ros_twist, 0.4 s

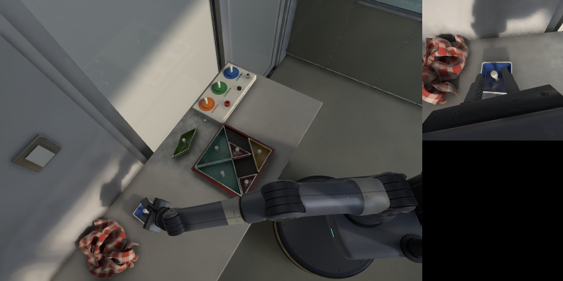R 868 -28 76, 69 -29 -66, -38 -93 1, 38. Base. Camera 515 139 1006, 8 -43 -90, -99 5 -11

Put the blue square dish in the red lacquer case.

twist: {linear: {x: 0.033, y: -0.014, z: -0.052}, angular: {x: 0.00, y: -0.01, z: 0.00}}
gripper: {position: 0.001}
cmd_vel: {linear: {x: 0.000, y: 0.000}, angular: {z: 0.000}}
